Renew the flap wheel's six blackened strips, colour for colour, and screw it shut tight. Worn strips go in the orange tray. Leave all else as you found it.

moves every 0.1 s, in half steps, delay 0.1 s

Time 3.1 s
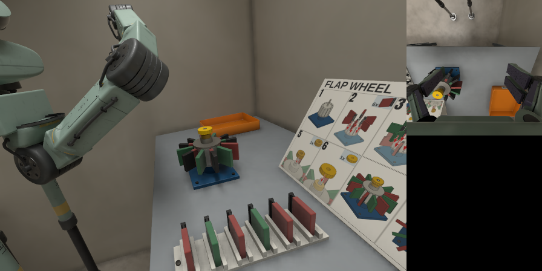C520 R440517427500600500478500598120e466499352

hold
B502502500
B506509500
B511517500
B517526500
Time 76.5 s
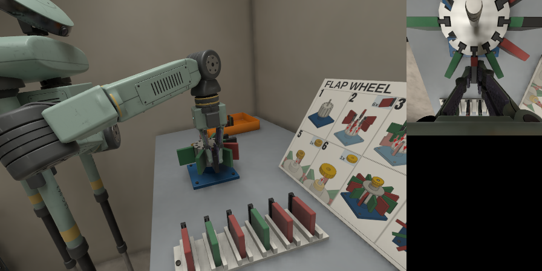C520 R498561375500600500598500521011e429519321

R500446500
R500434500
R500428500
R500428500
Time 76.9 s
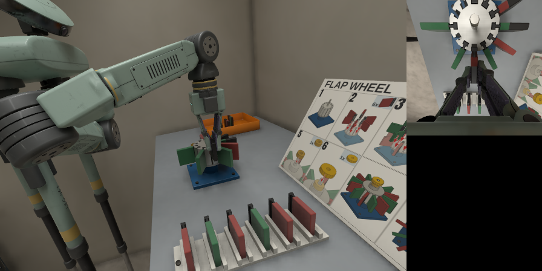C520 R498548375500600500598500521011e429513323

R500430500
R502434504
R510448524
R517466548e542478525
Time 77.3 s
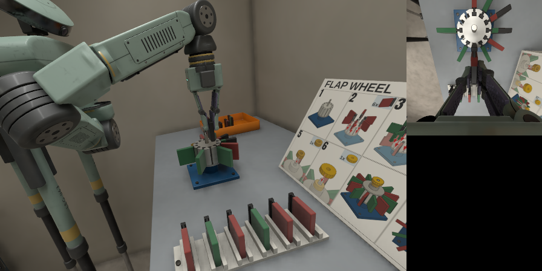C520 R499535377500600500598500521011e431507327

R531480585e565478539
R542490611e583478553
R550498629e597482568
R550504629e591484574
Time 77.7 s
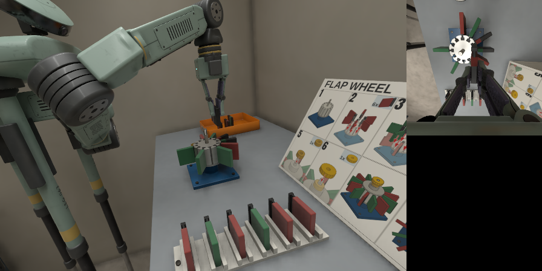C520 R507532398499600500598501521011e448502338

R550506629
R550506631
R550506633
R548506631
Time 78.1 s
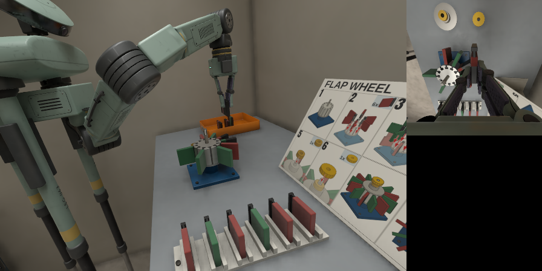C520 R517533425498600499598502521011e466499357

R550506633
R550508631
R552512631
R550520627
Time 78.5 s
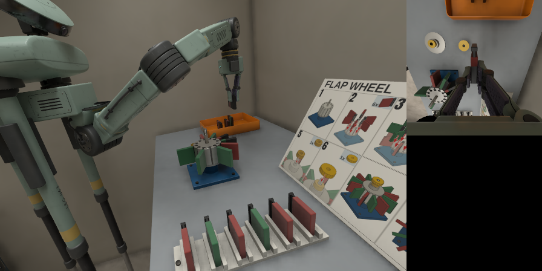C520 R527535452498600499598502521011e478499381

R548544623
R540568609
R531590579
R521600548
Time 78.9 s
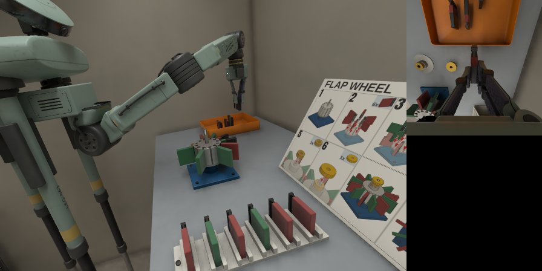C520 R535547475499600499598502522011e485506403

R512584522
R506556506502500498500
R502524498
R500510498
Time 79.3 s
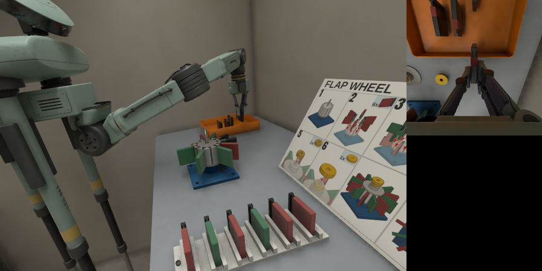C520 R537559477500600500598500521011e488512403

hold
hold
R496498516
R491494536
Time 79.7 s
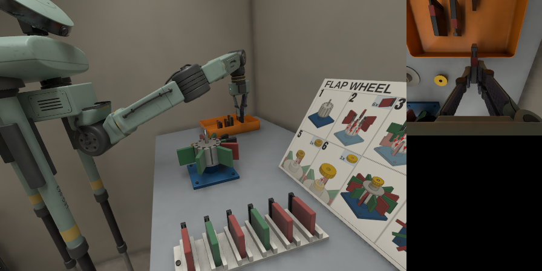C520 R536559478500600500598500521011e488512403

R487492560
R485496574
R487520558
R494548530
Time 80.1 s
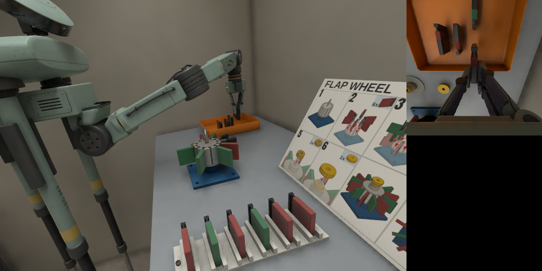C520 R533560491500600500598500522011e488513415

R500568508
R500570500
R498554500
R500534500500500500512
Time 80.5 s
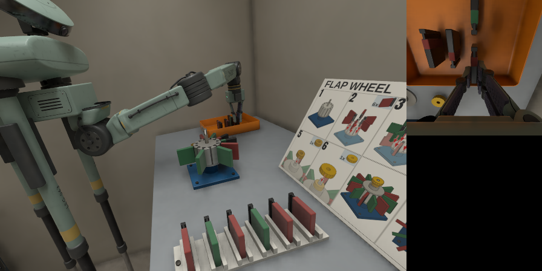C520 R533573492500600500598500521011e490519413

hold
R500504500
R500500500
hold
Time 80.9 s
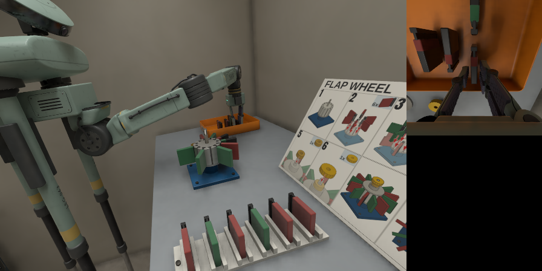C520 R533575492500600500598500521023e490520413

hold
R500492500
R500480500
R500462500
R500444496500498500500
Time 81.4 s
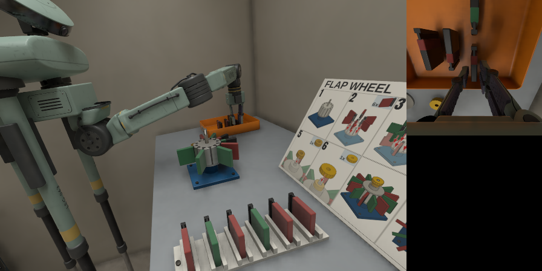C520 R533571492500600500598500521023e489518414

R496422482500486500500
R491406460500472500500
R483416424500454500500
R478440396500438500500
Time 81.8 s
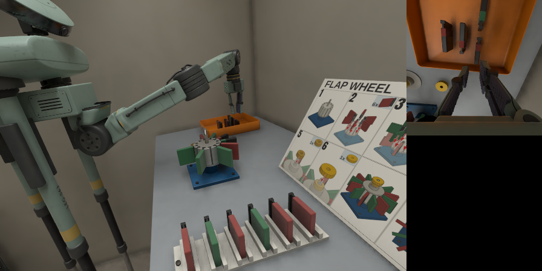C520 R531554484500600500592500540023e487510407

R476464374498432500500
R472480366498430502500
R470490363498434502500
R472496364498438502500
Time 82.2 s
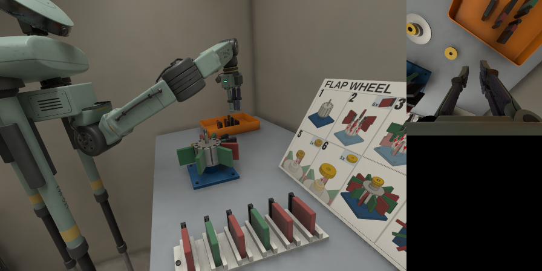C520 R526548457501600500563499578023e483509380

R472496362498438502500
R472496366498440504500
R472496364498438502500e446522393
R472500364500436502500e434512397
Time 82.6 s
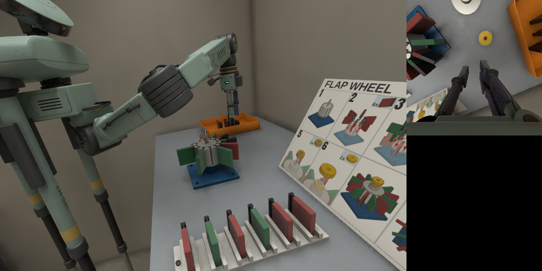C520 R520547429501600500523500597023e473513356

R472504368500436502500e426506405
R474514376498440502500e423504417
R480530404498456502500e433504437
R485544434498476502500e453514455
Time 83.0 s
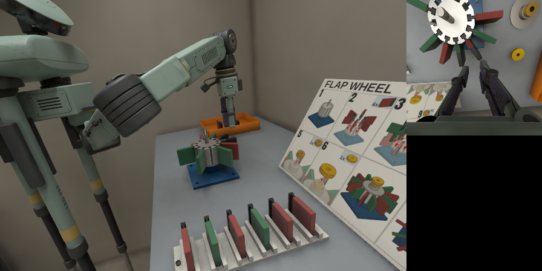C520 R515550404501600500483500599023e458514338

R493550466498490502500e478522474
R498552486
R500544498
R500532500500500500477
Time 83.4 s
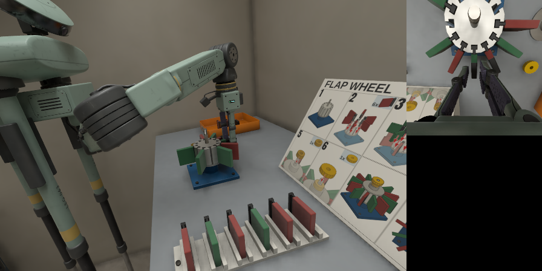C520 R514560400500600500479500598023e455519334

hold
R500504500
hold
hold
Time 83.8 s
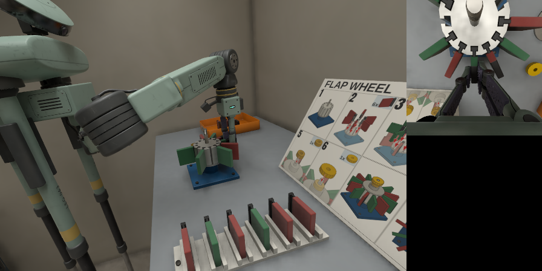C520 R514562400500600500478500598012e455520334

hold
hold
hold
hold
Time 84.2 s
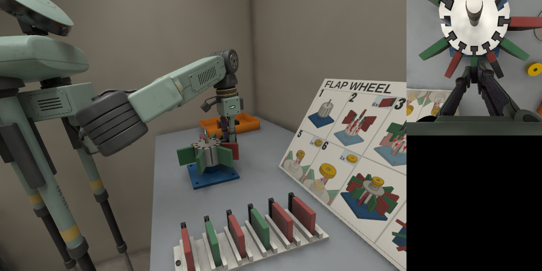C520 R514562400500600500478500598011e455520334

hold
R500490500
R500476500
R500458500
R500444500
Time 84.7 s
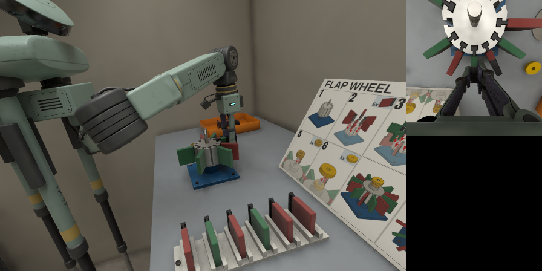C520 R514557400500600500478500598011e455518335

R500436500
R500438504500502500500
R502444522500506500500
R505452546500514500500
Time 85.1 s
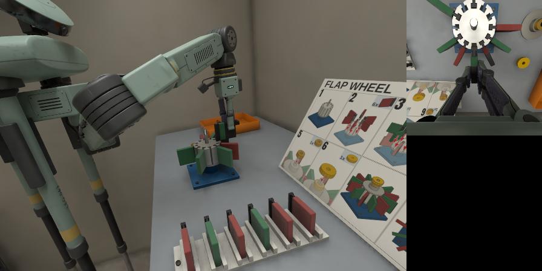C520 R514545401500600500480500598011e456511338

R509466580500530500500
R510482604500548500500e539450569
R512494620500560500500
R514498630500564500500e559478587
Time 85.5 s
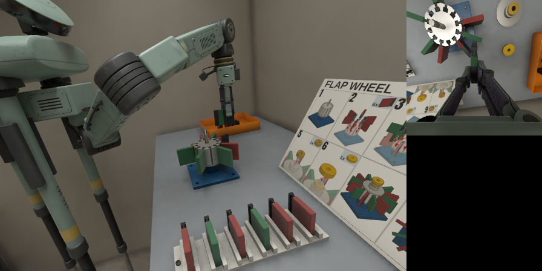C520 R516540421500600499511501599011e464502352

R514504634502564498500e564496593
R514508630502560498500e564512595
R514508634502560498500e556506605
R514508634502560498500e548502611
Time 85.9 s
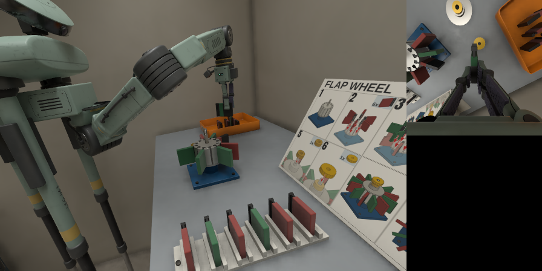C520 R519541449499600499553501585011e477502373

R514510630500562498500e542512613
R514514630502566498500e534514615
R514530626502568498500
R512544616502568498500
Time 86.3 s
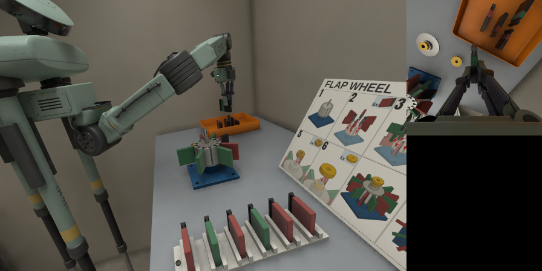C520 R522544476499600499585501552011e484504397

R509564590500558498500
R507572558502542498500
R506562528502524498500
R502544512
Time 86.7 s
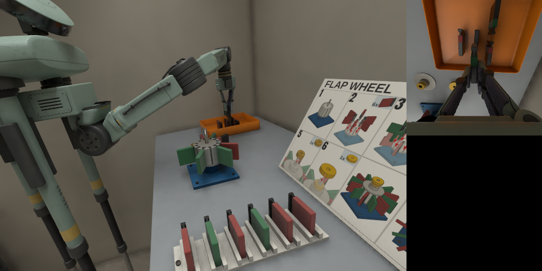C520 R523557490500600500597500523011e486508408

R502524502
hold
hold
hold
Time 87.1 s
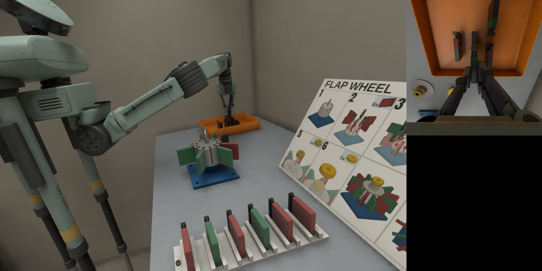C520 R523560490500600500598500522011e487510408

R500518500
R500538500
R500560500
R500584500
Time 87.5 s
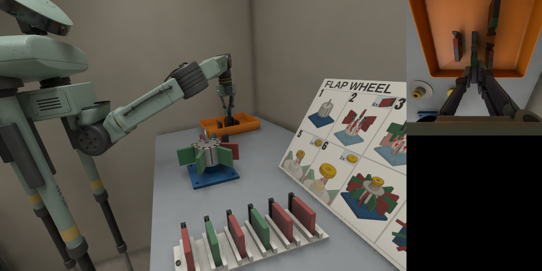C520 R523561490501600501598498522011e487511407

R502598502
R504594504496500504512
R502548502
hold
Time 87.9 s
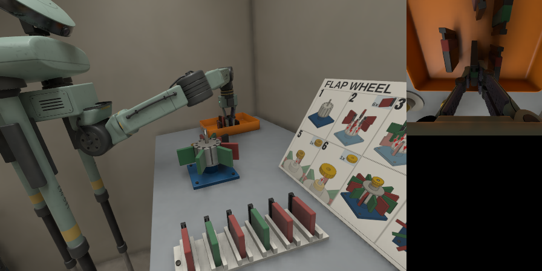C520 R523576490499600500598501522019e489517406

hold
R502502500500500500500
hold
hold
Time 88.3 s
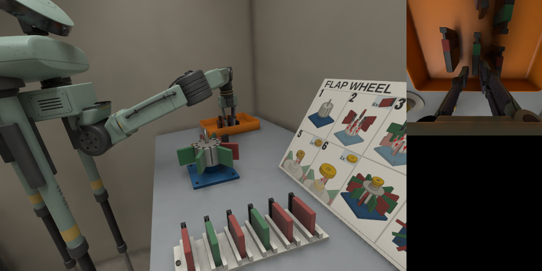C520 R523575490500600500598500522023e489516406

hold
hold
R500492500
R500480500
R500462500
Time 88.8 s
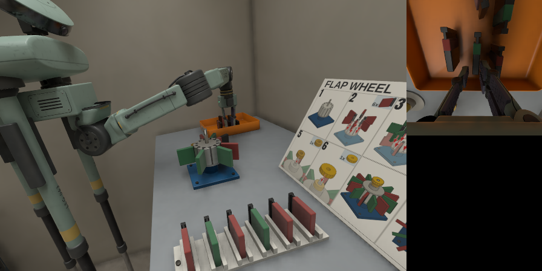C520 R523574490500600500598500522023e489516406

R500444498500502500500
R496420482500512500500
R493408458500524500500
R487414420500538500500e485468430
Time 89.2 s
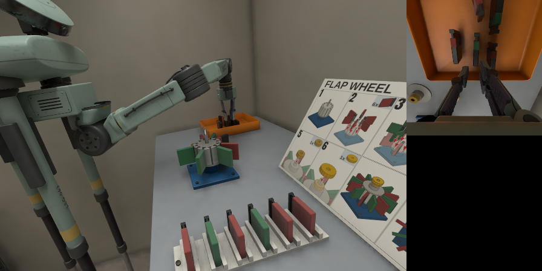C520 R523561487500600500599500516023e486508403

R482440392500546500500e482480400
R478466370500552502500e472480378
R476482366500552502500e470500375
R476490362498550502500e466512375
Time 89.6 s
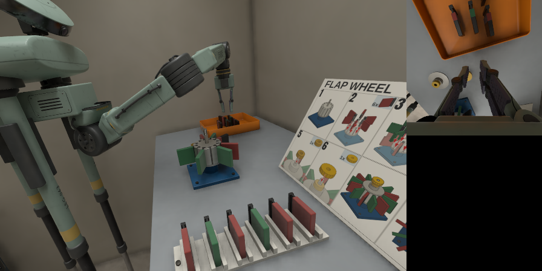C520 R519549465501600500599499483023e481505380

R476496360498548502500
R476496362500546502500
R474496362500548502500
R476502366498550502500
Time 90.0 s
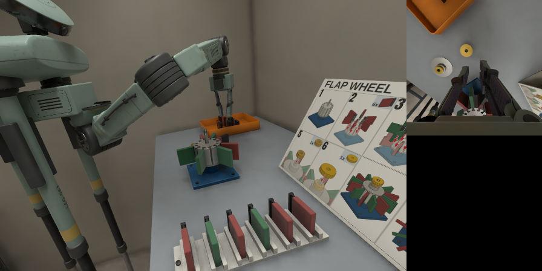C520 R514547436501600501587500450023e469505355

R478514374498548502500
R482528400500534502500
R487542428500520502500
R493552462
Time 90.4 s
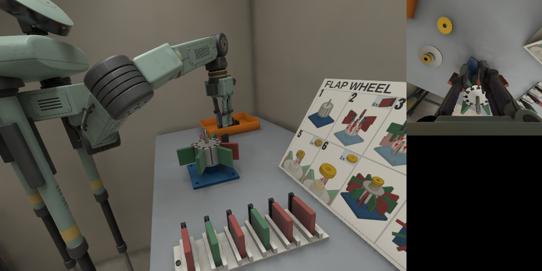C520 R509551412501600501569500428024e455507340

R498554486
R500544500
R500532502500500500477
hold
